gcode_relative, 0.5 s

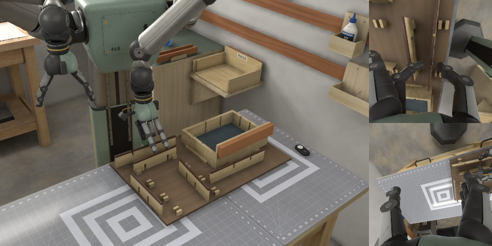R 386 -293 301, 0 0 -100, 0 100 0, 126, tips 0 -75 145, 23 74 147, 0 74 147, -23 74 147. L 393 -42 86, 10 1 -99, -99 -14 -10, 24, tips 0 22 145, 23 -100 131, 0 -20 146, -23 -100 131. Base. Camera 1470 -451 890, -75 39 -54, 44 90 4

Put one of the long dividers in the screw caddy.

T1 G91 G1 X0.1 Y-0.4 Z-0.1
T2 G91 G1 X0.6 Y-0.3 Z-23.2 A0.0 B0.0 C0.0 S10.5
T2 M100 (thumb) 0.0 -5.1 0.0
T2 M100 (middle) 0.0 5.3 0.0
